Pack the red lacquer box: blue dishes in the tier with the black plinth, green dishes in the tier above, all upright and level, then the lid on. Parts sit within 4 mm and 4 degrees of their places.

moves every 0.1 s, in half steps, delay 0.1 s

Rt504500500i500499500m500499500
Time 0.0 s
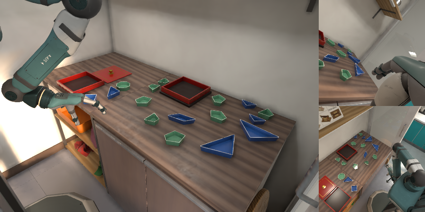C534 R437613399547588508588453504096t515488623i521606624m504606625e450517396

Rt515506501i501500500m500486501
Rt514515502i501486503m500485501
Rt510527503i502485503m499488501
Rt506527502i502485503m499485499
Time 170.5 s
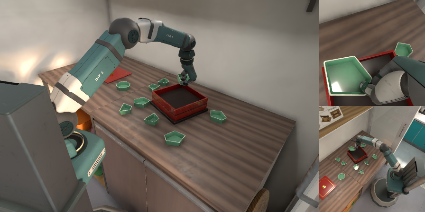C534 R529627493452582532578557472000t533552619i519548622m505540564e471545419

R497522500
hold
R499500502
hold
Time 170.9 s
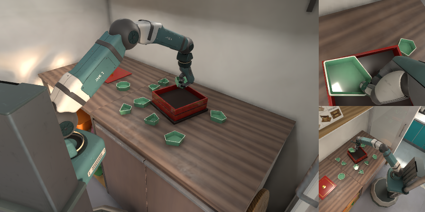C534 R528631493451582531577557472000t533552619i519548622m505540564e471546420

hold
hold
R499514502501504498500t493503499i500496498
R500528503503508500500
R500536503
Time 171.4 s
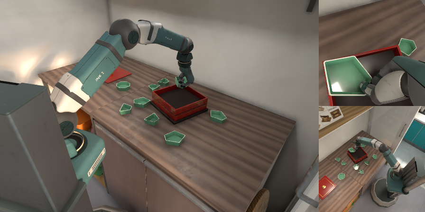C534 R528632493452582532577557471000t533552619i519548622m505540564e471546420

R500534500
R500534500
R500532500t496502500i500498499
R502526504
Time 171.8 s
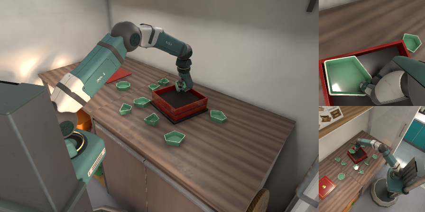C534 R528639494452581533576557470000t533552618i519548622m505540564e472548422

R504516508
hold
hold
R500502500t497501500i500499500
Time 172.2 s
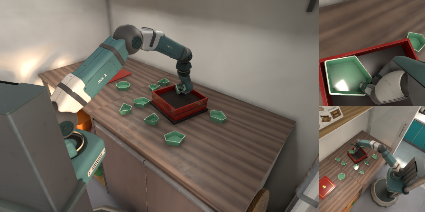C534 R528643495452581533576557470000t533552619i519549622m505540564e473551423

hold
hold
R499502502500496500500
R499500502500494500500i500499499
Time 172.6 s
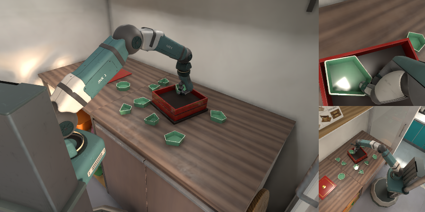C534 R528643495452581533576557470000t534551619i519549622m505540564e473551423

Rt498501500
R502500501500498500500
hold
hold
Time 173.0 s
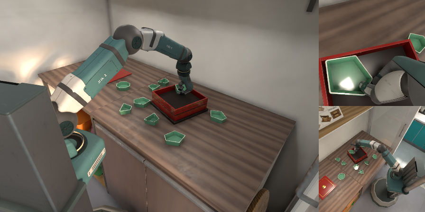C534 R528643495452582532577557472000t534551619i518549622m505540564e473551423

Rt502495502i500501500
Ri500501500
Rt502495502i500499500
Rt501495502i500499500
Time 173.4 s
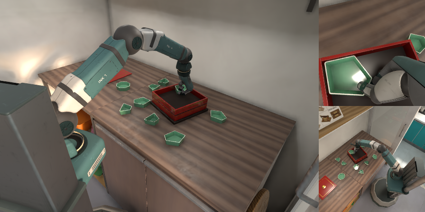C534 R528643495452582532577557472000t536548620i518550622m505540564e473551423

Rt502495502
Rt502497501
Rt503499500
hold
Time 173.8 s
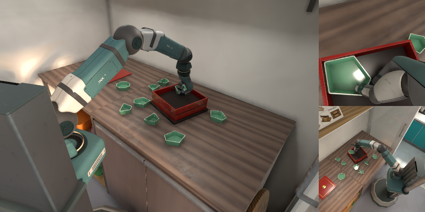C534 R528643495452582532577557472000t538543622i518549622m505540564e473551423

Rt503500499
Rt503500499
Rt503500499
Rt503500499
R498496499t505501499
R498474499
R497450503
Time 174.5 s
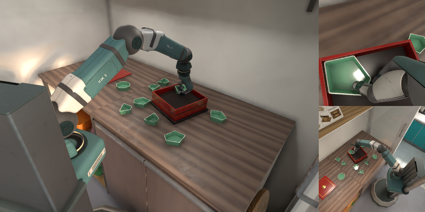C534 R528643495452582532577557472000t545543621i518549622m505540564e473551423

R483440533504502498500t500500499
R464446569508504496500t497501500
R450468601511506496500t495501501
R443488619514508496500t495501501
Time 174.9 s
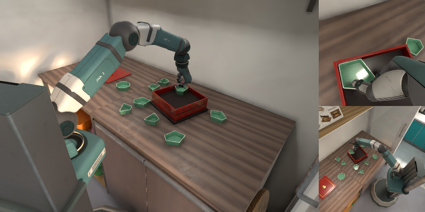C534 R525632501453581535578556472000t546544620i518549622m505540564e469548424

R441502628515508497500
R439504628515508497500
R439510628517510498500t499500500
R442520621517510498500
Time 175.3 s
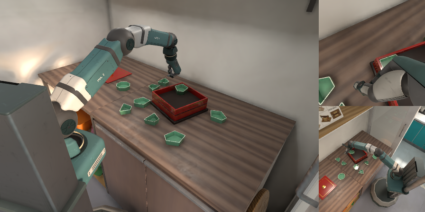C534 R514631524457579543578557474000t542545621i518549622m505540564e464558435

R459554585514508499500
R479584545
R494580516
R498558506
